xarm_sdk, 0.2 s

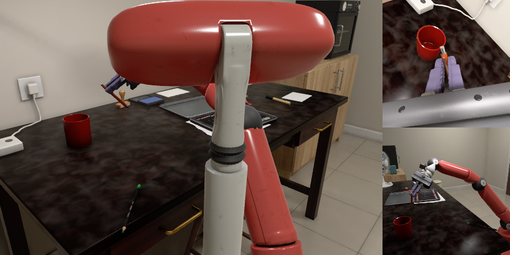R 568 435 188, 19 76 -62, 87 15 46, 8. Camera -387 211 435, 93 -3 -37, -3 -100 1
arm.set_servo_cartesian([568.4, 435.0, 188.4, 143.3, -39.3, 125.3])
arm.set_gripper_position(64)

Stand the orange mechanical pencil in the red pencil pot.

arm.set_servo_cartesian([560.8, 458.1, 205.7, 140.4, -47.2, 128.8])
arm.set_gripper_position(0)
